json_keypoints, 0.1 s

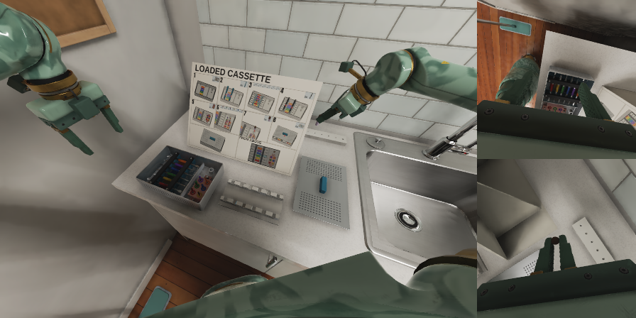R 519 -398 141, 41 28 -87, 58 -81 1, 11. L 509 252 191, 0 1 -100, 82 -57 -1, 78. Base. Head -13 50. Camera 138 -18 467, 63 -14 -77, -22 -97 0
{"right": {"points": [470.1, -432.4, 244.8, 510.4, -385.7, 140.8, 528.5, -410.9, 141.1]}, "left": {"points": [509.0, 251.4, 310.6, 548.9, 224.4, 190.2, 468.2, 280.6, 191.0]}, "base": [0.0, 0.0, 0.000], "head": [-0.225, 0.874]}

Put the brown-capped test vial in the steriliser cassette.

{"right": {"points": [405.3, -413.0, 253.0, 452.1, -374.0, 148.6, 464.9, -399.7, 148.7]}, "left": {"points": [509.0, 251.6, 310.6, 549.1, 224.6, 190.2, 468.3, 280.7, 190.9]}, "head": [-0.223, 0.874]}
